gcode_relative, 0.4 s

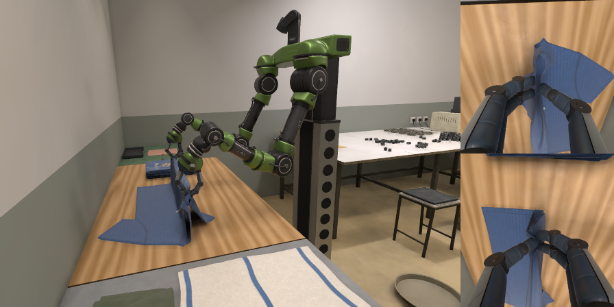R 636 -284 951, 10 0 -99, -98 -16 -10, 0, tips 0 -7 142, 12 7 144, -12 7 144. L 634 312 951, 10 0 -99, 98 -15 10, 1, tips 0 10 143, 12 -9 144, -12 -9 144. Base. Camera 747 1244 1308, -28 -93 -22, -96 29 -2

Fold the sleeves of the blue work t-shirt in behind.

T1 G91 G1 X42.2 Y-0.2 Z39.7 A0.0 B-1.5 C0.0 S0.0
T2 G91 G1 X41.4 Y0.5 Z39.3 A-0.1 B-0.9 C0.0 S0.0
